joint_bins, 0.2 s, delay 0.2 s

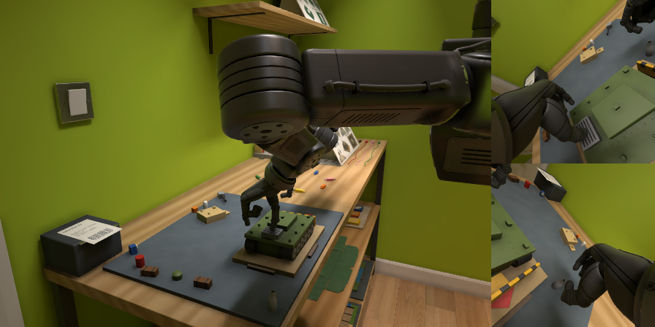R joints 97 31 -126 120 28 -58 103, 477 -60 66, 9 2 -100, 96 26 9, 12, tips 14 22 90, 14 57 92, 5 36 63, -8 34 56, -18 33 50. L joints 97 46 -122 132 36 -70 103, 432 139 85, -2 0 -100, -100 0 2, 31, tips 11 -9 104, 12 -69 105, 6 -36 62, -9 -34 55, -19 -33 49. Torso joints 764. Base. Camera 142 760 411, 44 -85 -27, -89 -46 -2

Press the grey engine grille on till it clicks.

128 128 128 129 127 127 129 38 128 128 128 128 128 128 128 128 128 128 128 128 128 128 128 138 167 114 144 114 156 89 90 127 128 128 128 128 128 128 128 128 128 128 128 128 128 128 128 128 128 128
